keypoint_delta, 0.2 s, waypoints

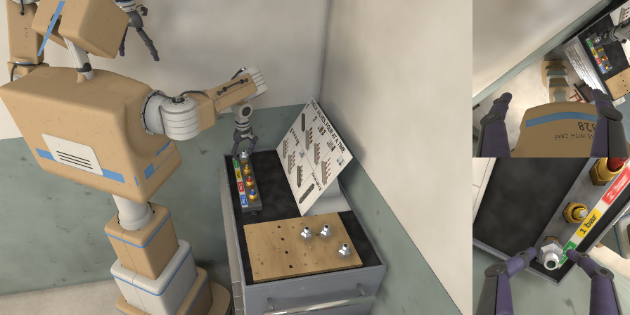R -17 875 1100, 0 100 0, -79 0 -62, 48, tips 0 -32 146, 0 32 146. L -365 406 1099, 0 100 0, 91 0 -42, 126, tips 0 75 146, 0 -74 147. Base. Camera 941, -4 63 78, 100 6 0

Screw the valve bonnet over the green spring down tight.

R499500500473500525527501474t500499500i500500500 L500500500500500500500500500 B500500500
